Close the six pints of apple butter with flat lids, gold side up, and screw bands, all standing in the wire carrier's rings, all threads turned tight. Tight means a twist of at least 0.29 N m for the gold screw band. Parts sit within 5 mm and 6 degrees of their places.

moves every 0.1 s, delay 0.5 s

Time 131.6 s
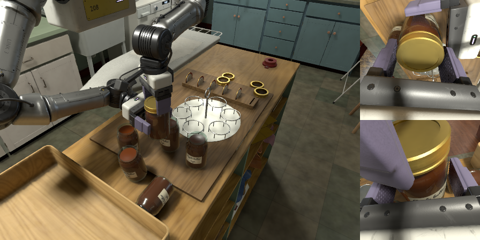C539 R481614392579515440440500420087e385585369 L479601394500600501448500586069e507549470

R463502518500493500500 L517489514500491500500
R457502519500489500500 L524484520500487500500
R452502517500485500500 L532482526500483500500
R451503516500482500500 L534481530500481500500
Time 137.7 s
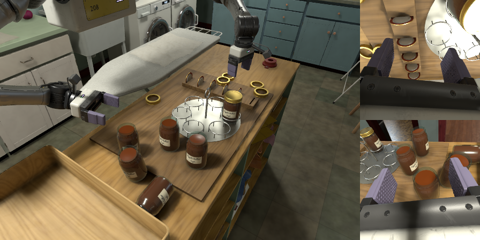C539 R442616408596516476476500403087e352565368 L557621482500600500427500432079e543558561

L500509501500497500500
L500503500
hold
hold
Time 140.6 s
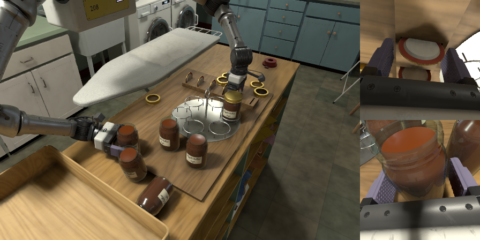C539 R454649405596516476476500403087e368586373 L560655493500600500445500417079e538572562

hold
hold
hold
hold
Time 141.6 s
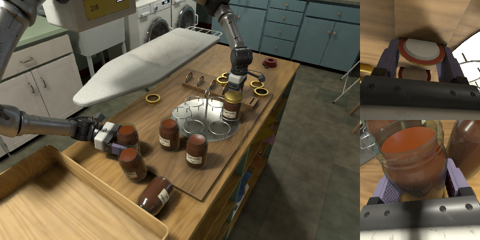C539 R454649405596516476476500403071e368586373 L559654493500600500445500417062e538572562

R524473538500498500500 L494466494493490512500
R526474543 L490467491492489514500
R528473544500498499500 L485469487493488515500
R529474543500498499500e533523513 L482470484493488515500
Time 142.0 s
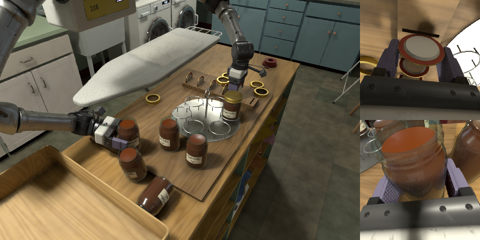C539 R456642409596516476476500403071e369585372 L559646492497600498448496415062e539568566

R533474537500498499500e538519512 L480471482493488516500e501495502
R538474531500498499500 L480471481494488516500
R544474523500498500500 L481470481495489516500
R548474517500498500500 L480470481495489517500
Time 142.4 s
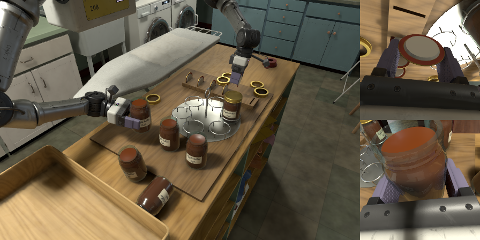C539 R467631427596516478478500402071e377593376 L555632489480597486464479409062e539564570

R550474513500498499500 L481470482496489518500
R550474512500498499500e547496507 L481471482496490518500
R546476510500498500500 L480470482496491518500
R540479508500498500500 L480470482497491518500
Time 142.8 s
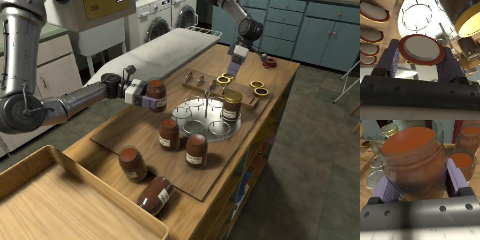C539 R482621440597516481481500402071e394599381 L547620481462589473486466407062e540563570

R528486506 L481470482498491518500
R517491504 L481470482498491519500
R507495501 L481469482498492519500
L481469483498493519500e501501494
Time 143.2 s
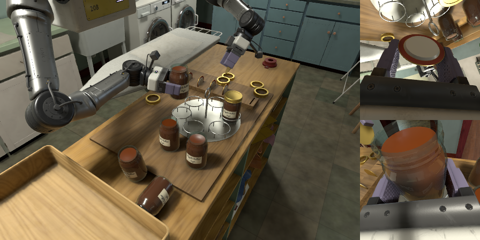C539 R502611445597516483483500401071e413599385 L539607474446575461510460409062e540563569

L481469482499494520500e501501493
L482470482499494520500
L481473482499495520500
L480478483500496520500
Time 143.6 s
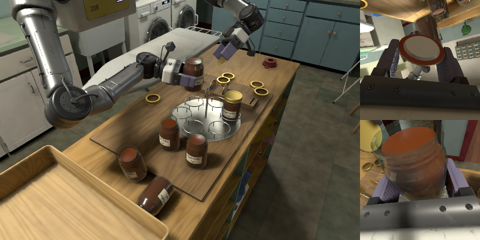C539 R511607447597516485484500401071e420597387 L531594467434558452531463413062e540565568

L478487483500496520500
L478496483500497520500
L477502483500498520500
L478504483500498520500
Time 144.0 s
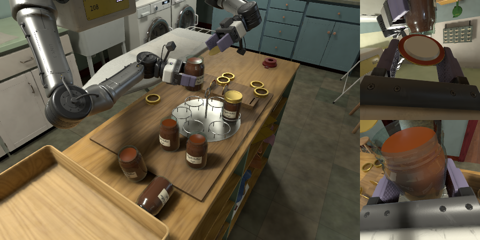C539 R511607447597516485484500401071e420597387 L523582459425537445548473416062e540566564

L481506485500498516500e486530488
L484507489500499512500e485530489
L490506493500500507500e488523492
L495504496e492513495
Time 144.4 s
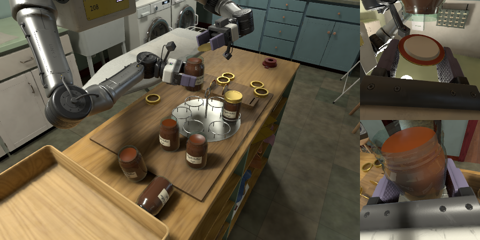C539 R511607447597516484484500401071e420597387 L514579452420515442557489418062e537574559

L499502498e496506498
R501499500
L500501500
hold
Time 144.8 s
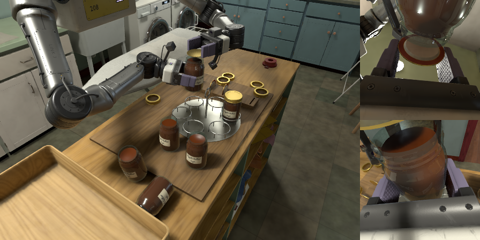C539 R511607447597516484484500401071e420597386 L507582447419499441559500419062e532585555

hold
L500502500500500501500
L500504500
L501506500
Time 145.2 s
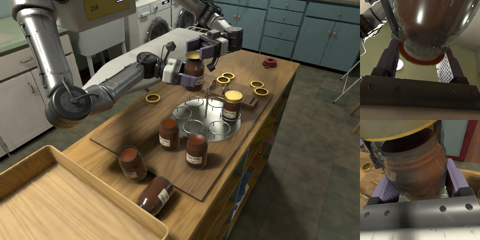C539 R511607447597516484484500401071e420597387 L507582447419499441559500419062e531587555

L501507500499500501500
L501506500
L500504500500500500511
hold
hold
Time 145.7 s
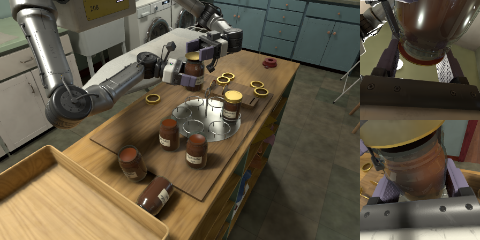C539 R511607447597516484484500401071e420597387 L507584447419499441559500419062e530587555

hold
hold
hold
hold
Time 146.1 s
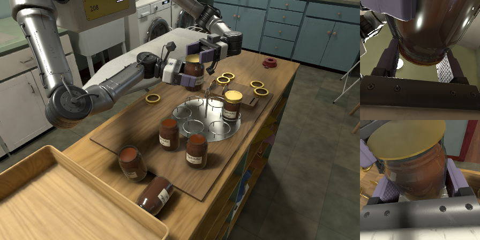C539 R511607447597516484484500401071e420597387 L507586447419498441559500419062e530588554

hold
L502498501
L505496503500500499500
L513493509501500495500
L519493515502500490500
L517495521503500485500
L506497524504501482500
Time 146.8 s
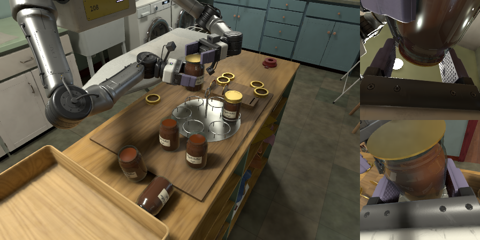C539 R511607447597516484484500401071e420597387 L507586447419498441559500419073e530588555

L488500525505502481500
L473502524505502480509
L463503524504503480500
L460504524505503481500
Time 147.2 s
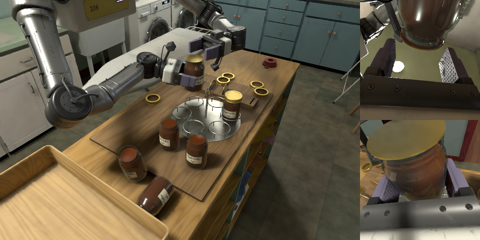C539 R511607447598516485484500401071e420597387 L512583451420507441559496419073e533582560

L461508523505504481500e505479512
L465513521505504481500
L470523518505505481500
L475533516506505481500
